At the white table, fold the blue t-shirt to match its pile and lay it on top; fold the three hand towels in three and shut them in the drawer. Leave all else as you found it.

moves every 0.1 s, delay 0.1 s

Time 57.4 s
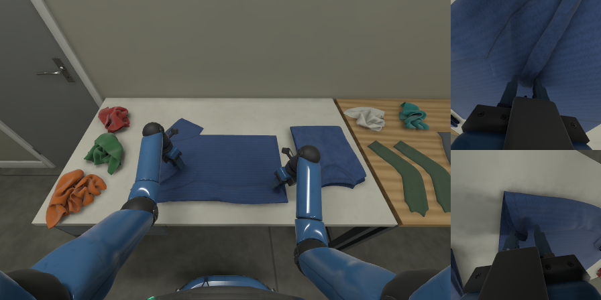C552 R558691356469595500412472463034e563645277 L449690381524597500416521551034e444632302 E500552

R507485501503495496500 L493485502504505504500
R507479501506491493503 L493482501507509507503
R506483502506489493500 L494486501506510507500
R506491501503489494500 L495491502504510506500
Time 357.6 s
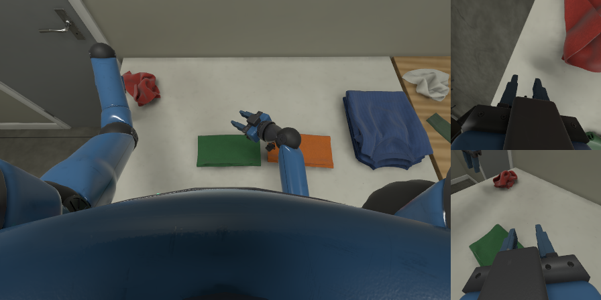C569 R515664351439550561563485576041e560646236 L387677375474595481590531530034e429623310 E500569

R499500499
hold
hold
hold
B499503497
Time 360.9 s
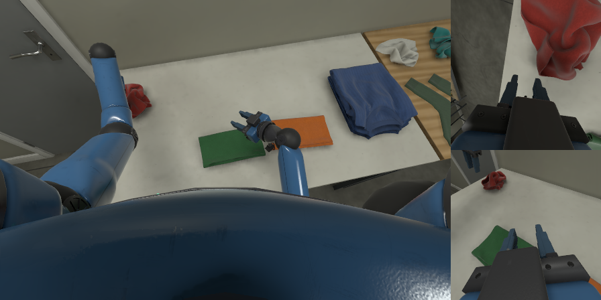C569 R515664351439550561563485576041e560646236 L387677374474595481590531530034e430623310 E500569

B499507492
B499506493
B499505494
B499504495
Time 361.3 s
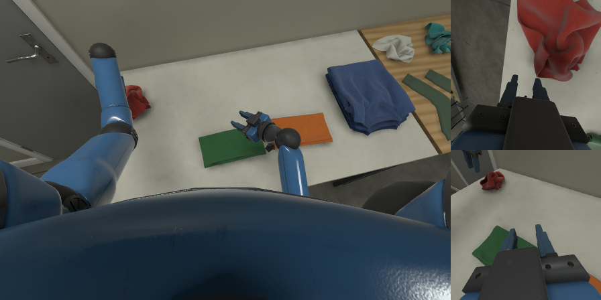C569 R515664351439550561563485576041e560646236 L387677375474595481590531530034e430623310 E500569

B499502497
B500501498
hold
hold
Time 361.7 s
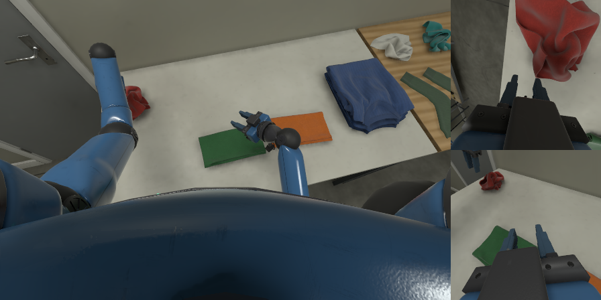C569 R515664351439550561563485576041e560646236 L387677375474595482590531530034e429623310 E500569

B500501499
hold
B500502499
B499502498
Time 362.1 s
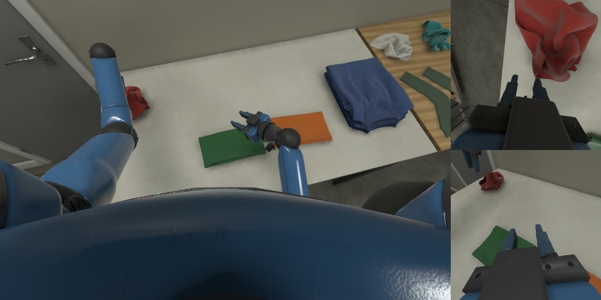C569 R515664351439550561563485576041e560646236 L387677375474595481590531530034e429623310 E500569

B499502497
B500502497
B500503497
B499503496
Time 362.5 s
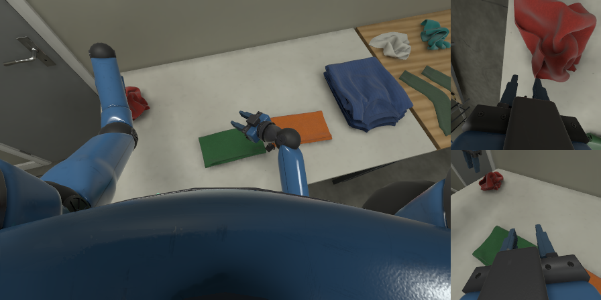C569 R515664351439550561563485576041e559646236 L387677375474595482590531530034e429623310 E500569

B499504495
B500504495
B499504495
B499504495
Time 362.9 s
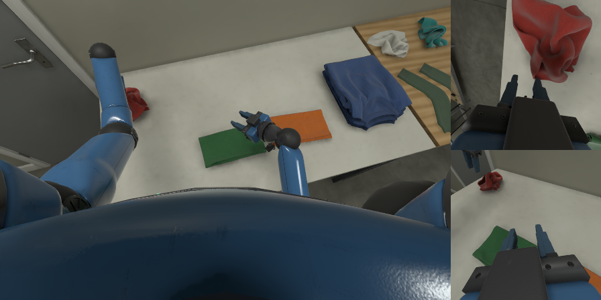C569 R515664351439550561563485576041e560646236 L387677375474595481590531530034e430623310 E500569

B499505494
L500499500 B500505494
B499505494
B499505494
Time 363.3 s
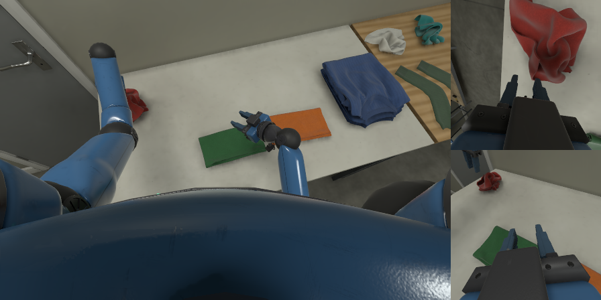C569 R514664351439550561563485576041e559646237 L387677375474595482590531530034e429623310 E500569

B499506494
B500499502
B502493508
B504489513
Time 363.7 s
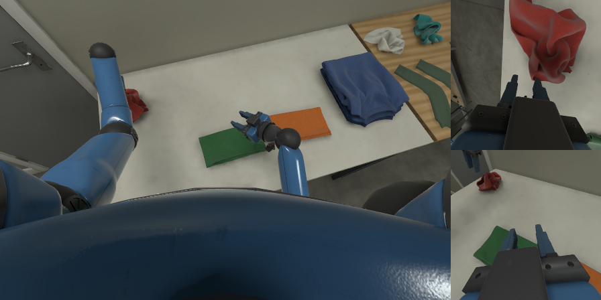C569 R515664351439550561563485576041e561646237 L388677375474595482590531530034e430623310 E500569

hold
hold
hold
hold
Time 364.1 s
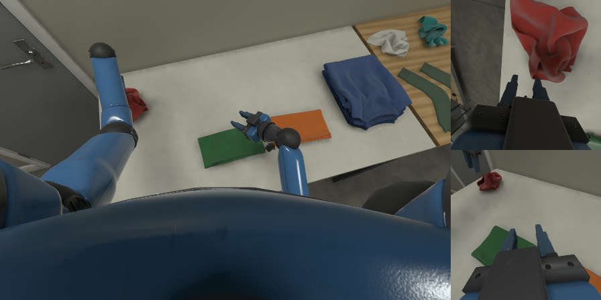C569 R514664351438550561563485576041e559646236 L387677375473595481590531530034e429623310 E500569

hold
hold
hold
hold
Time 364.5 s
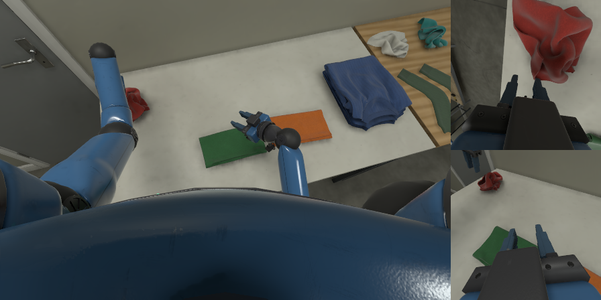C569 R515664351439550561563485576041e560646236 L387677375474595481590531530034e430623310 E500569

hold
hold
hold
hold
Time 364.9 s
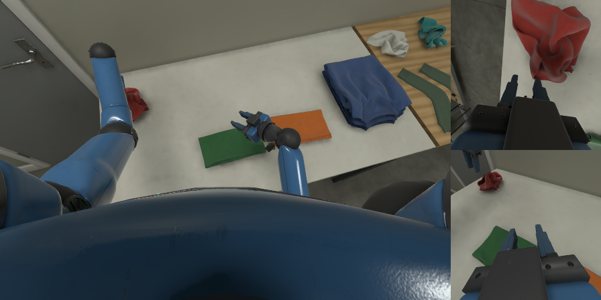C569 R515664351439550561563485576041e560646236 L387677375474595482590531530034e430623310 E500569

hold
hold
hold
B500499501
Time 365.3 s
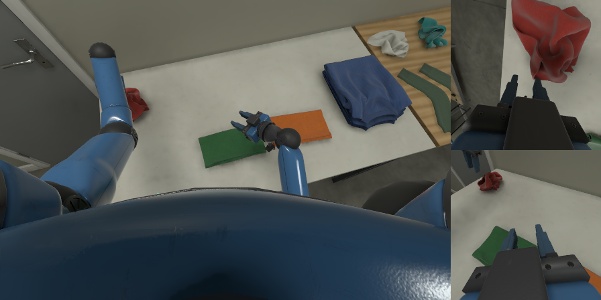C569 R515664351439550561563485576041e559646236 L387677375474595481590531530034e429623310 E500569

B501497504
B501495506
B501495506
B500500500
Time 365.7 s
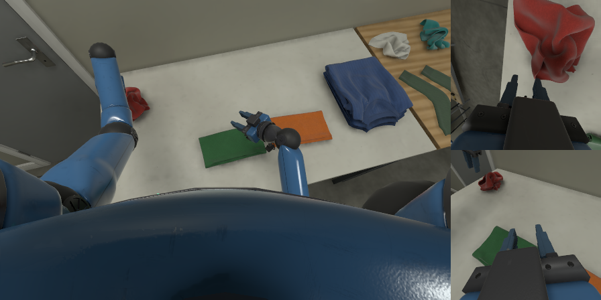C569 R515664351439550561563485576041e560646236 L387677375474595481590531530034e430623310 E500569

L501501502
L499503504501501500500
L499505507501503500500
L502507511502504500500
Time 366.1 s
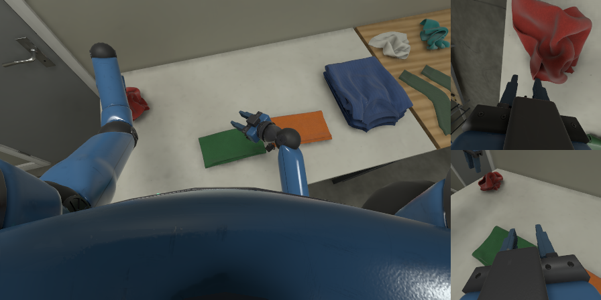C569 R515664351439550561563485576041e560646237 L388679377473595483591531529034e430622311 E500569

L504507512502504501500
L504507512502504501500
L503507512502503501500
L501506510502503500500
